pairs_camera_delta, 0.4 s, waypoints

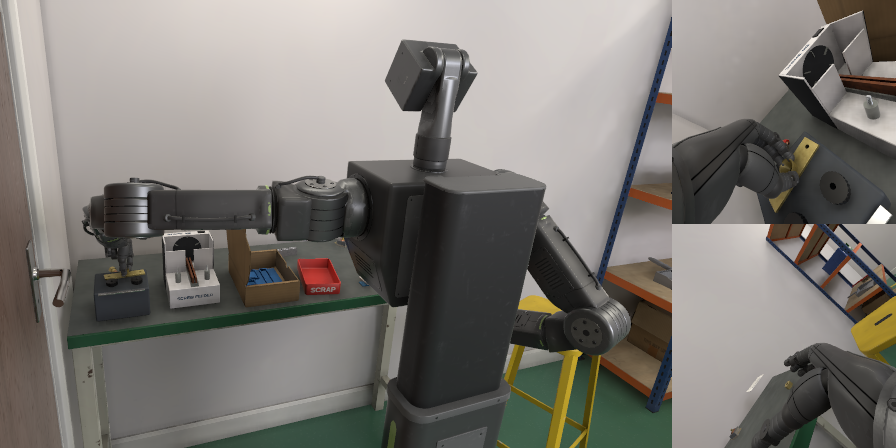R 288 135 1350, -64 -36 68, 77 -20 61, 81, tips 13 -10 103, 18 89 104, 3 90 105, -11 90 102, -24 88 86. L -520 113 1212, -8 94 34, 20 35 -91, 11, tips 13 -27 104, 20 -51 105, 4 -52 105, -9 -35 47, -18 -35 43. Base. Camera 653, 8 -94 -34

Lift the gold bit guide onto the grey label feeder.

R: position x=+0 y=+0 z=+0 rotation rx=+0.2 ry=+0.0 rz=+0.0 index index_x=+0 index_y=+0 index_z=+0 ring ring_x=+0 ring_y=+0 ring_z=+0 | L: position x=+0 y=+4 z=+1 rotation rx=+0.0 ry=-0.1 rz=+0.1 grip=-11 thumb thumb_x=+0 thumb_y=-15 thumb_z=-5 index index_x=-1 index_y=+8 index_z=-3 middle middle_x=+0 middle_y=+9 middle_z=-4 ring ring_x=+0 ring_y=+0 ring_z=+0 little little_x=+0 little_y=+0 little_z=+0
